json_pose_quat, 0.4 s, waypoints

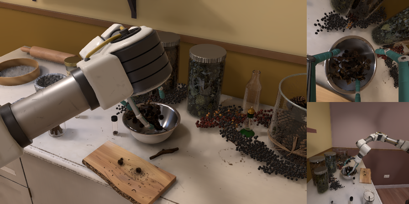R 665 -15 999, 56 -7 -83, 30 -91 28, 119, tips 0 -66 200, 57 32 199, -57 33 200. Camera 51 -722 1622, 57 63 -53, 74 -67 0
{"arm": {"position": [0.665, -0.015, 0.999], "rotation": [0.092, 0.937, 0.187, 0.279], "gripper": 0.119, "thumb": [0.000, -0.066, 0.200], "index": [0.057, 0.032, 0.199], "middle": [-0.057, 0.033, 0.200]}}

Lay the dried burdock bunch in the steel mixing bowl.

{"arm": {"position": [0.621, -0.010, 1.069], "gripper": 0.118, "index": [0.056, 0.033, 0.199], "middle": [-0.057, 0.032, 0.200]}}
